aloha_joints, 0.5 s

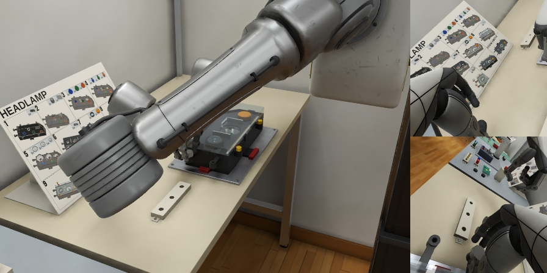R joints 39 43 -74 117 44 -48 4, 468 -39 79, 1 -2 -100, 21 98 -2, 29, tips 15 29 134, 26 74 136, 7 74 135, -11 45 68. L joints 37 60 -72 124 20 -53 59, 535 181 143, 0 0 -100, -88 48 0, 13, tips 16 -30 122, 18 -72 123, 7 -47 80, -11 -44 71. Torso joints 890. Base. Camera -32 906 694, 38 -80 -47, -90 -43 -1
[0.642, 1.045, -1.249, 2.165, 0.358, -0.928, 1.022, 0.13, 0.016, -0.030, 0.122, 0.018, -0.072, 0.123, 0.007, -0.047, 0.080, -0.011, -0.044, 0.071, 0.675, 0.748, -1.296, 2.044, 0.775, -0.831, 0.070, 0.28, 0.015, 0.029, 0.134, 0.026, 0.074, 0.136, 0.007, 0.074, 0.135, -0.011, 0.045, 0.068, 0.890, 0.000, 0.000, 0.000]

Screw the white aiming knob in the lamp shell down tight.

[0.641, 1.047, -1.248, 2.169, 0.357, -0.929, 1.023, 0.13, 0.016, -0.030, 0.122, 0.018, -0.072, 0.123, 0.007, -0.047, 0.079, -0.011, -0.044, 0.071, 1.060, 0.625, -1.443, 1.730, 1.798, -1.082, -1.351, 0.27, 0.015, 0.027, 0.134, 0.026, 0.070, 0.136, 0.007, 0.070, 0.135, -0.011, 0.043, 0.071, 0.890, 0.000, 0.000, 0.000]
